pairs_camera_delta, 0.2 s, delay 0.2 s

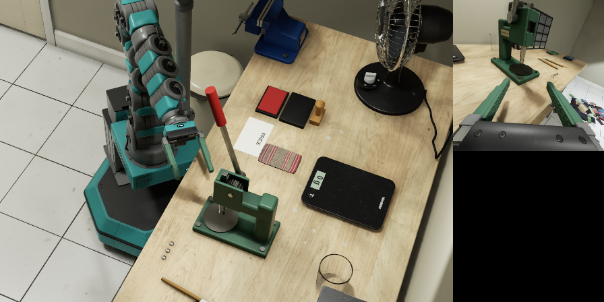R -84 52 1956, 32 86 -40, -92 19 -33, 80. Camera 2512, 5 -61 -79

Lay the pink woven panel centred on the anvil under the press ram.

position x=+52 y=-17 z=+16 rotation rx=+7.0 ry=-13.9 rz=-9.6
